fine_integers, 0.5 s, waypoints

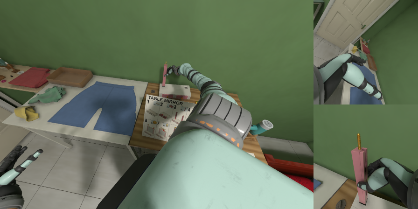R 455 -693 183, 59 40 -71, 57 -82 1, 19, tips 12 23 104, 17 54 105, 3 55 105. L 407 108 363, 48 -88 1, -84 -46 29, 81, tips 13 10 103, 18 -89 104, 3 -89 105. Base. Head -51 50. Camera 63 -62 712, 36 -50 -79, -78 -63 4
45547,-69344,18327,-25916,-8097,-10800,1873,1219,2315,10421,1729,5430,10498,337,5464,10542,40739,10813,36276,16123,-6530,13655,8060,1267,1025,10333,1784,-8897,10428,341,-8946,10526,0,0,0,-8928,8769

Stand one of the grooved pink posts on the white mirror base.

45503,-69439,17424,-25940,-8171,-10713,415,1430,4224,9814,1733,4306,10159,324,4697,10257,40720,10819,36283,16108,-6527,13666,8060,1267,1025,10334,1784,-8896,10429,341,-8945,10527,4,1,2,-8928,8769
